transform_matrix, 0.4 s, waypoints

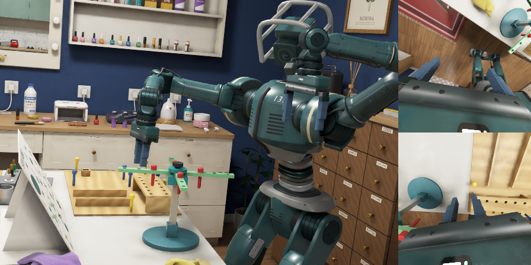R 489 -158 192, 7 1 -100, 1 -100 -1, 31. L 297 349 418, 0 0 -100, 0 -100 0, 110. Base. Camera 1265 1336 603, -54 -82 -17, -84 54 10
right matrix: 0.997 0.011 0.071 0.489 0.010 -1.000 0.011 -0.158 0.071 -0.010 -0.997 0.192; gripper: 0.031
left matrix: 1.000 0.000 0.001 0.297 0.000 -1.000 -0.001 0.349 0.001 0.001 -1.000 0.418; gripper: 0.110
base: 0.000 0.000 0.000

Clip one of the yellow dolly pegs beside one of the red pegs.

right matrix: 1.000 -0.004 0.007 0.488 -0.004 -1.000 0.005 -0.197 0.007 -0.005 -1.000 0.113
